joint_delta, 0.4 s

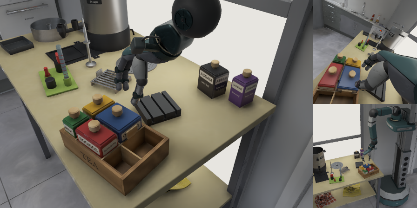R joints -22 77 113 -51 28, 465 195 149, 0 31 -95, 100 0 0, 46, tips 16 16 124, 24 77 125, 6 77 125. Torso joints 935. Camera 37 368 473, 68 -39 -62, -50 -87 -1

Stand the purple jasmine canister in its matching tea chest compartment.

R617499564432522501t500500500i500501500m500500500
